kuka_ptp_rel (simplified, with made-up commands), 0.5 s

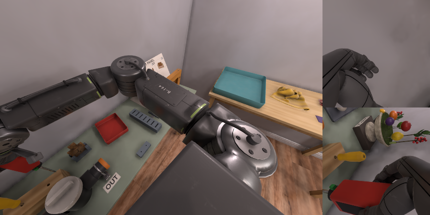R joints 97 1 -93 90 68 -49 -8, 495 199 1090, 55 0 -83, -9 99 -6, 36, tips 13 13 106, 17 61 105, 3 61 105, -11 61 101, -23 60 92. L joints 108 77 -84 91 87 -69 10, 547 442 1215, 14 -1 -99, -99 9 -14, 63, tips 13 -2 104, 18 -77 105, 4 -77 105, -11 -77 102, -23 -76 91. Torso joints 769. Base. Head -44 47. Camera 112 -52 1438, 49 -47 -74, -70 -72 0

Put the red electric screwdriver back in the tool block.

R: PTP_REL {A1 -3.70, A2 -5.79, A3 1.27, A4 -6.85, A5 -2.24, A6 -0.54, A7 -2.06}
R: GRIP(20.9)
L: PTP_REL {A1 0.07, A2 -0.09, A3 0.03, A4 0.07, A5 -0.08, A6 -0.11, A7 0.14}
